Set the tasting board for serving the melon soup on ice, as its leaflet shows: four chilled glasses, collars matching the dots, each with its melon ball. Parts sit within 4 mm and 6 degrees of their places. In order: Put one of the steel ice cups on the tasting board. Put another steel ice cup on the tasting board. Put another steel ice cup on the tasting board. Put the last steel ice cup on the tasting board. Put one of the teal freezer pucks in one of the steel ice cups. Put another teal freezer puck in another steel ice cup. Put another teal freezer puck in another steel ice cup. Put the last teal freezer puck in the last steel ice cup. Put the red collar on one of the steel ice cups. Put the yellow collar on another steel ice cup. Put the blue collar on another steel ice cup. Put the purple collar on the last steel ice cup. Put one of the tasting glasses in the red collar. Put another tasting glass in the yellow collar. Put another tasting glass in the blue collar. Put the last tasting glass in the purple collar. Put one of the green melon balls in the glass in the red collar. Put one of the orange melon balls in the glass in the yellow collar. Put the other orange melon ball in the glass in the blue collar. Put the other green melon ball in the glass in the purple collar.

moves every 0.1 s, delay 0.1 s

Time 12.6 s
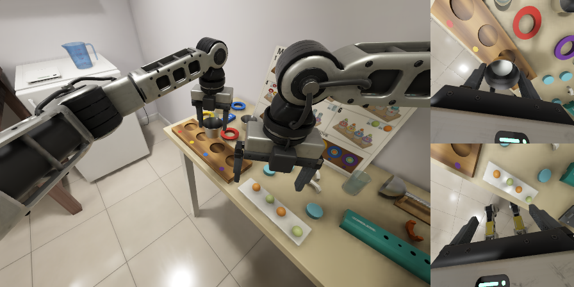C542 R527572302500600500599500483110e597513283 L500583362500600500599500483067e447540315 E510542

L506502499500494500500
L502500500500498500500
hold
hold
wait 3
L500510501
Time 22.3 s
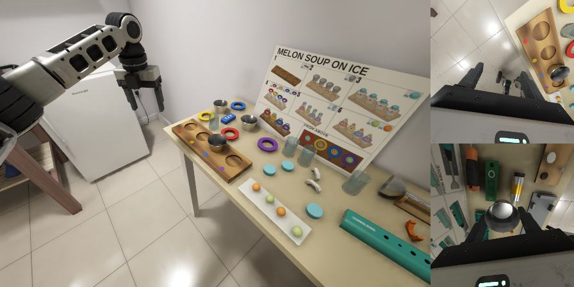C542 R654580230501600499450500414067e612535173 L447571371500600500600500491079e415533309 E510542

R465499541
R463499539
R462499538e514501518
R461499537
R461499536
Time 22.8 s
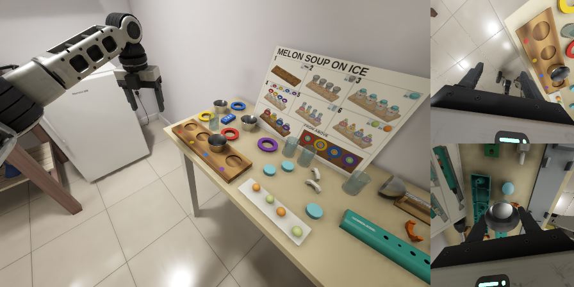C542 R636580249501600499450500414067e618534180 L447571371500600500600500491079e415533309 E510542

R459499534
R458499533
R457499532
R456499530
R454499528
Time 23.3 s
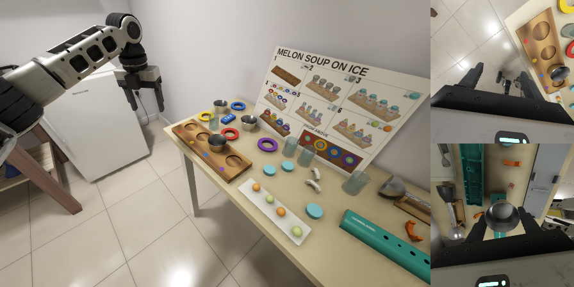C542 R611580270501600499450500414067e629531203 L447571371500600500600500491079e415533309 E510542

R454500527
R453500525
R452499524
R452499522e496492555
R451499520
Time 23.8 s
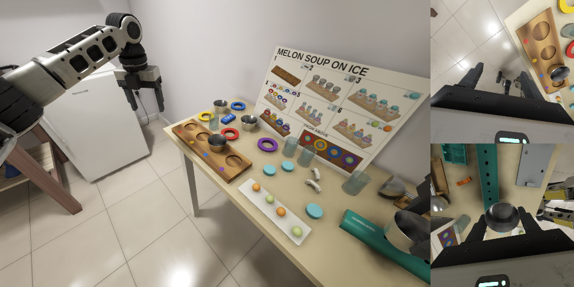C542 R584580284501600499450500414067e631528232 L447571371500600500600500491079e415533309 E510542

R450498519
R449499517
R449499516
R449499514
R448499512e466492549
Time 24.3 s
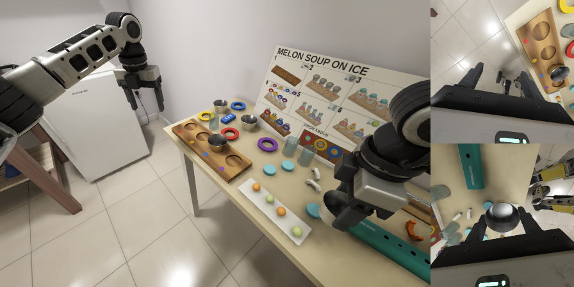C542 R557579293501600499450500414067e619524264 L447571371500600500600500491079e415533309 E510542

R447500511
R447499509
R447499508
R447499506
R447499505
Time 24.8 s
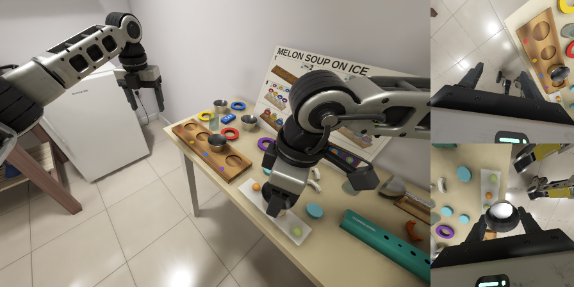C542 R527579298501600499450500414067e595522286 L447571371500600500600500491079e415533309 E510542

R447499504
R448499502
R453499501
R460499501
R471500500
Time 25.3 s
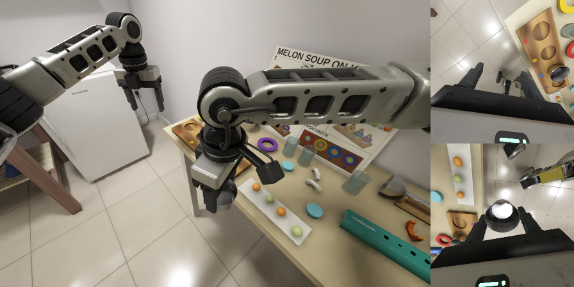C542 R500578299501600499450500414067e569522296 L447571371500600500600500491079e416533309 E510542

R480500500
R490500500
hold
hold
hold
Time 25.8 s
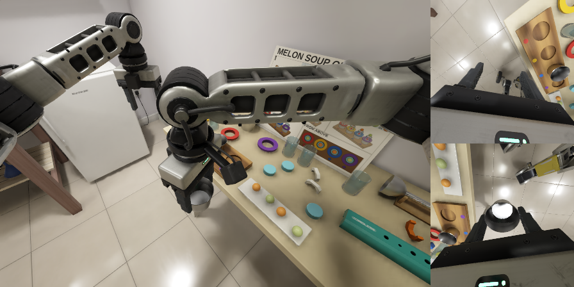C542 R492578299500600500450500414067e564522296 L447571371500600500600500491079e415533309 E510542

B500500501
B500500508
B500500523
R499499500 L499500499 B500500539
L498500499 B500500552
B500500562
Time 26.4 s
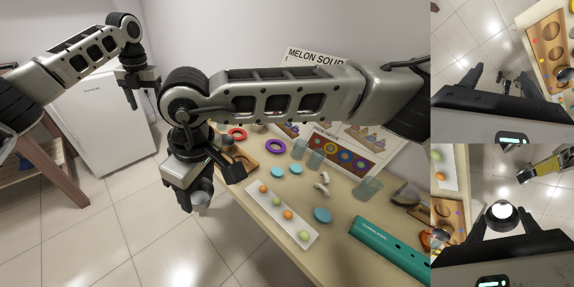C542 R492578299500600499450500414067e564522296 L447571371500600500600500491079e415533309 E510542

L499500500 B500500567
R499500500 B500500568
B500500564
B500500557
R501500500 B500500545
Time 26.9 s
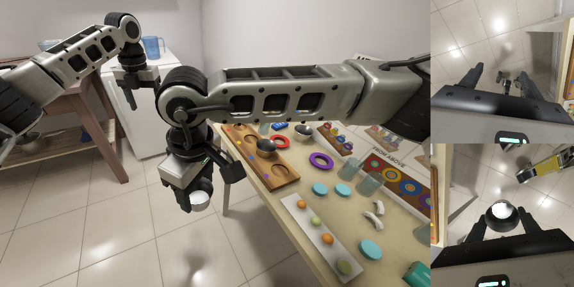C542 R492578299500600499450500414067e564522296 L446571371500600500600500491079e415533308 E510542

B500500531
L501500500 B500500515
R501500500 L502500500 B505500504
B517500499
L501501502 B531500499
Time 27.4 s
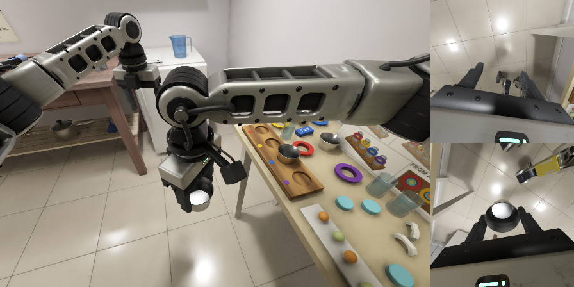C542 R492578299500600500450500414067e564522297 L447571371500600500600500491079e415533309 E510542

B544500500
B553500500
B558500500
B557500500
B552500500
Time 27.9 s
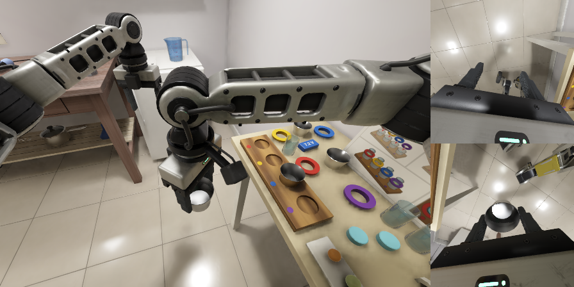C542 R492578299500600499450500414067e565522299 L447571371500600500600500491079e416533312 E510542

B543500500
B531500500
R500499499 B516500500
B504500498
R500499498501500500500 B499500491
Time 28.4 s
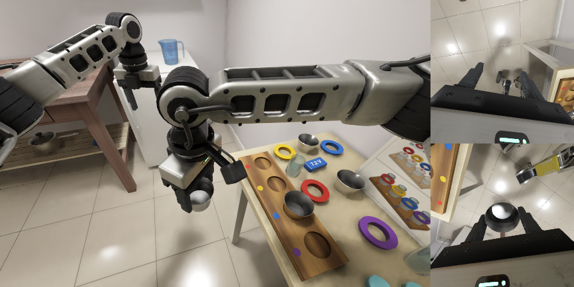C542 R492578299500600499450499414067e564522296 L447571371500600499600500491079e416533308 E510542

L500499499 B499500481
B500500471
L501500501 B500500461
L501500500 B500500452
R501500500 L502500500 B501500445
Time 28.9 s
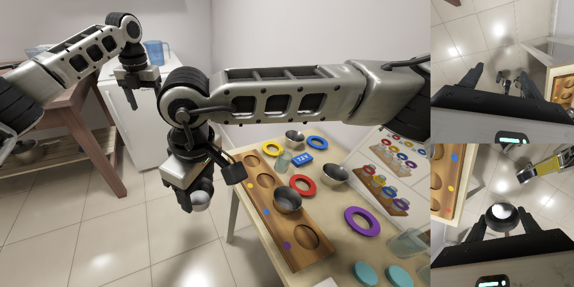C542 R492578299500600500450500414067e566522295 L447571371500600500600500491079e418533311 E510542

R501500500500501500500 B501500438
B500500432
B500500427
B500500424
B500500422
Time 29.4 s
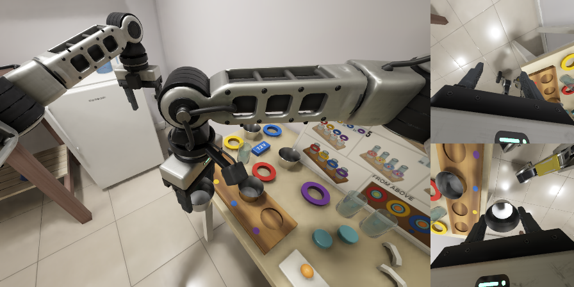C542 R493578299500600500449500414067e565522296 L447571371500600500600500491079e416533309 E510542

L501500500 B500500421
B500500422
B500500424
B500500427
B500500431
